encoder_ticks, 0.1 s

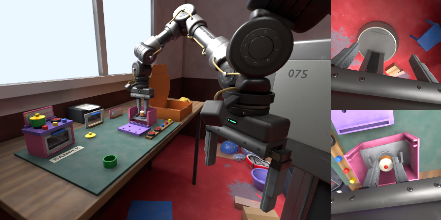R joints 4 128 -43 111 -43 24 -112, 261 -657 873, 0 0 -100, 59 -81 0, 29. L joints 131 -8 -102 122 -53 26 -136, 315 -39 931, 0 0 -100, 0 -100 0, 110. Torso joints 596. Camera 537 125 1122, -44 -85 -28, -89 46 2
2094,3502,1554,3307,1561,2316,776,29,3541,1962,892,3431,1446,2340,495,110,596

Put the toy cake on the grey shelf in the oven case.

2086,3483,1551,3309,1567,2293,779,26,3541,1962,892,3431,1446,2340,495,110,597
